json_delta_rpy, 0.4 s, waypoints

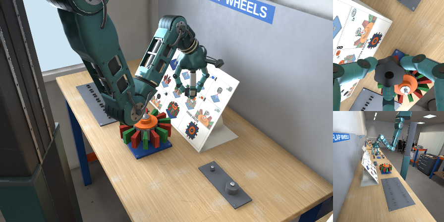R 340 269 244, 2 -1 -100, -87 -48 -1, 39, tips 0 -26 152, 24 14 152, -25 14 152. Base. Camera 244 -615 765, 1 83 -56, 100 -1 0

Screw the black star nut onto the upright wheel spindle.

{"arm": {"position": {"x": -110.1, "y": 23.8, "z": -28.2}, "rotation": {"roll": 0.0, "pitch": 0.8, "yaw": 20.9}, "grip": 0.17, "thumb": {"thumb_x": 0.0, "thumb_y": 15.7, "thumb_z": -6.3}, "index": {"index_x": -19.8, "index_y": -11.3, "index_z": -9.3}, "middle": {"middle_x": 18.9, "middle_y": -11.0, "middle_z": -9.0}}, "base": {"forward": 0.3, "left": 0.0, "turn_left": 0.1}}
